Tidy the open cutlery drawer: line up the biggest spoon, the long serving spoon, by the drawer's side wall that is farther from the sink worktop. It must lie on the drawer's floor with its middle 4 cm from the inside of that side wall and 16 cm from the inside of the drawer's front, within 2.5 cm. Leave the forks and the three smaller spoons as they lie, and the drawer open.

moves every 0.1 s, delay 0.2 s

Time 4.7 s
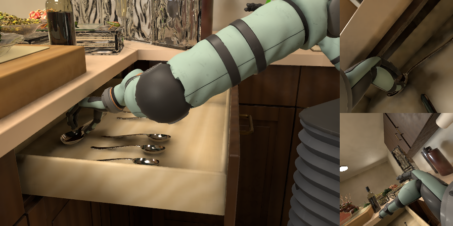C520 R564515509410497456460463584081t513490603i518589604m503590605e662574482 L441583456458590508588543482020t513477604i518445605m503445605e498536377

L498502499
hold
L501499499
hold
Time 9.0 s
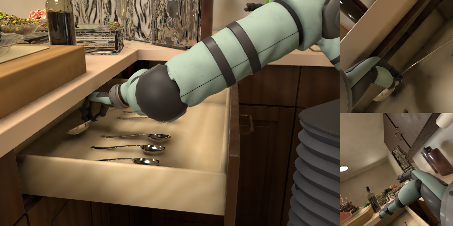C520 R564515509410497456460463584081t513490603i518589604m503590605e661574482 L446581468456588515584547473000t511464603i517459605m504458604e497538382

hold
L502498500i497511495
hold
L502497499499501500500
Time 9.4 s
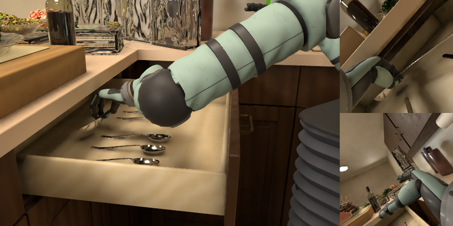C520 R564515508410497456460463584081t513490603i518589604m503590605e661574482 L452579466456588515584547473000t511462602i519460604m503458604e498538379

L506494497499505500500
L512490494498509499500t504486494
L515486490496513497500
L517482486495515495500
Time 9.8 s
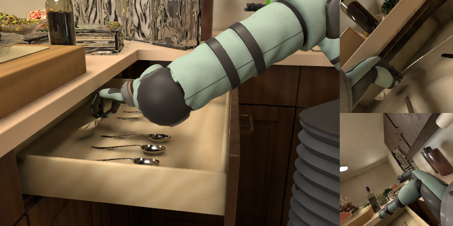C520 R564515509410497456460463584081t513490603i518589604m503590605e661574482 L453579466456589515583546470000t511462602i517459605m503458604e498537378

L517481483494516493500e491454476
L516480482494516493500e493447478
L516479480493516493500
L516479477491516494500
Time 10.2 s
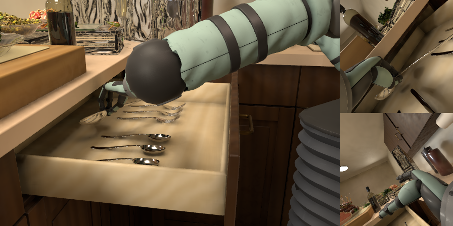C520 R564515508410497456460463584081t513490603i518589604m503590605e661574482 L460572460465592517577538449000t511462602i517459605m503458604e495522368

L515480476491516494500
L514480475491516495500
L513482473491516496500
L512485471492517496500
